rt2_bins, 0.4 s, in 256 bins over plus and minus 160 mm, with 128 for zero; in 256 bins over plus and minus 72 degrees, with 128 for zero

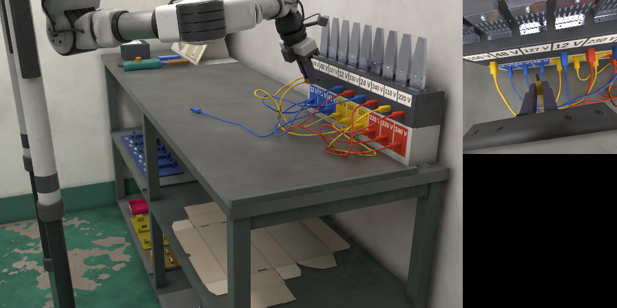R 837 -92 139, 43 2 -90, 3 -100 0, 13. Base. Camera 22 -1338 489, 39 85 -36, 91 -42 -1

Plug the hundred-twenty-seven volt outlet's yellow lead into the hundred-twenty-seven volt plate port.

0 149 124 118 128 128 119 254 128 128 128
